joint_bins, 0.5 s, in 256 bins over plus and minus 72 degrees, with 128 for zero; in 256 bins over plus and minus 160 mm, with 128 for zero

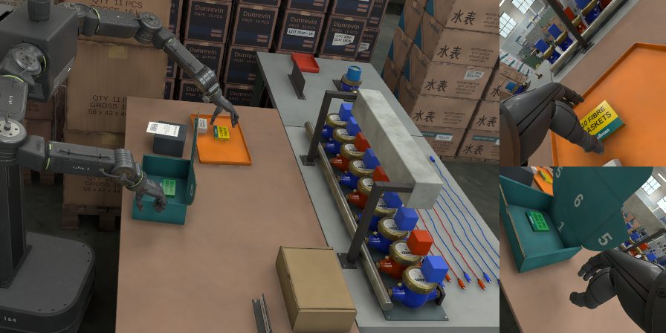R joints 58 78 -72 101 92 -42 -18, 499 -350 967, 0 0 -100, 81 59 0, 30, tips 12 18 104, 17 61 105, 3 61 105, -10 61 103, -24 63 92. L joints 78 46 -104 70 56 -40 57, 650 330 899, 0 0 -100, -98 -19 0, 77, tips 13 6 105, 17 -82 106, 3 -86 105, -10 -84 102, -23 -84 87. Torso joints 792. Base. Camera 713 -1676 2053, 3 83 -55, 98 8 18

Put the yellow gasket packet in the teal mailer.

128 128 128 128 128 128 128 95 128 128 128 128 128 128 128 128 128 128 128 128 128 128 128 121 123 129 119 126 134 128 233 128 131 128 128 129 128 128 130 128 128 128 128 128 128 129 128 128 128 128
